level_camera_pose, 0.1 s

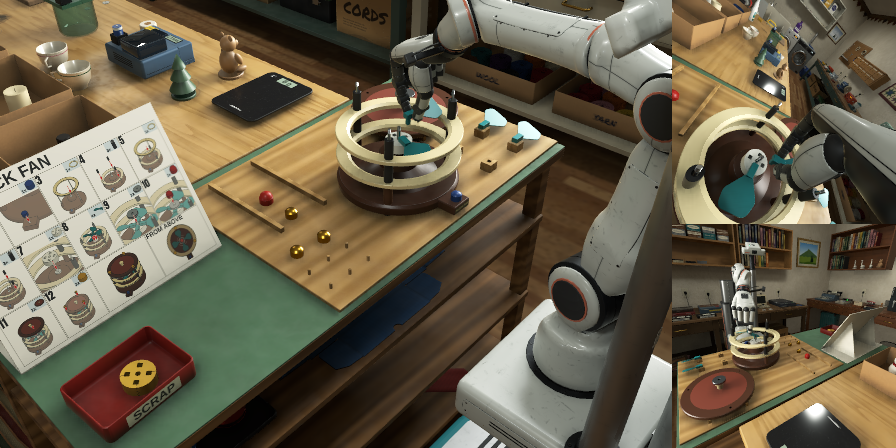R 132 708 1257, 2 100 10, -48 -8 87, 0, tips 18 51 176, 24 82 177, 9 64 90, -14 60 80, -31 59 73. Base. Camera 883, -2 62 78, 100 3 0
R533677564502600510452492587000t500500500i500500500m500500500r500500500l500500500 B500500500

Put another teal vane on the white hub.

R533679564501600509452493587000t501506499i501495498l501500500
